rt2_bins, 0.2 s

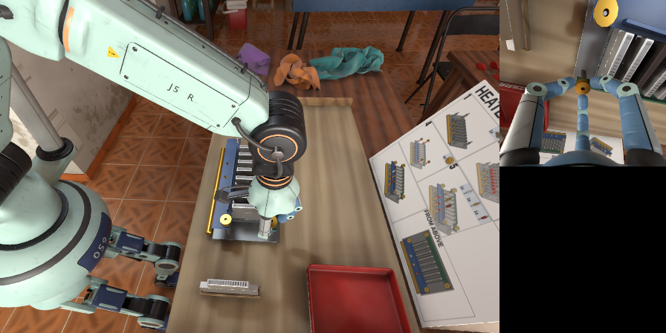R 505 -5 94, 0 0 -100, 29 96 0, 28, tips 0 -22 147, 19 11 146, -19 11 147. Base. Camera 488 -250 566, -6 63 -77, 100 5 -3

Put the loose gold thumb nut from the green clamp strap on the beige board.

0 128 128 126 128 128 127 206 128 128 128 128 128 128 128 128 128 128 128 128
